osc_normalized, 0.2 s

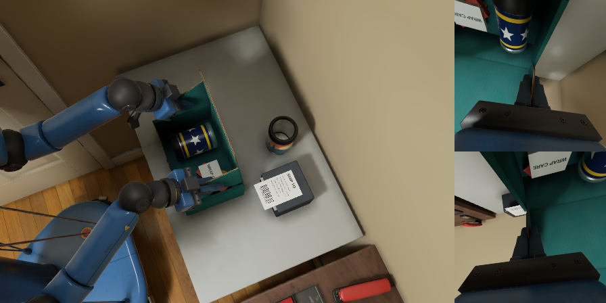R 588 -26 182, 85 -4 -52, 5 100 0, 7. L 594 211 185, 62 3 -78, -5 100 0, 7. Base. Camera 506 -292 1301, 12 29 -95, 93 -37 0

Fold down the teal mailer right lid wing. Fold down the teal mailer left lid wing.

[-0.057, 0.000, -0.067, -0.010, -0.224, -0.006, 0.88, -0.061, -0.001, -0.065, 0.000, -0.230, 0.005, 0.88, 0.000, 0.000, 0.000]
